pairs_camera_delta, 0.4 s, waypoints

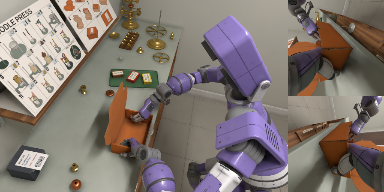R -50 118 1272, -74 33 58, -23 69 -68, 9, tips 16 36 124, 21 60 125, 4 60 124, -12 60 121. L -103 276 1112, -77 43 46, -13 61 -78, 7, tips 14 -37 123, 21 -59 124, 5 -60 125, -12 -59 122. Base. Camera 1000, 8 -71 -69

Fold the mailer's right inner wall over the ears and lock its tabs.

R: position x=-1 y=+12 z=+13 rotation rx=+1.5 ry=-0.6 rz=+1.1 grip=-9 thumb thumb_x=+0 thumb_y=+4 thumb_z=-1 index index_x=+0 index_y=-3 index_z=-1 middle middle_x=+1 middle_y=-1 middle_z=+1 ring ring_x=+0 ring_y=+1 ring_z=+0 | L: position x=-3 y=+6 z=+2 rotation rx=-0.2 ry=-0.8 rz=+0.7 grip=-7 thumb thumb_x=+1 thumb_y=-3 thumb_z=+0 index index_x=+0 index_y=+1 index_z=-1 middle middle_x=+0 middle_y=+1 middle_z=+0 ring ring_x=-1 ring_y=+2 ring_z=-1 | base forward=+0 left=+0 turn_left=+0.0
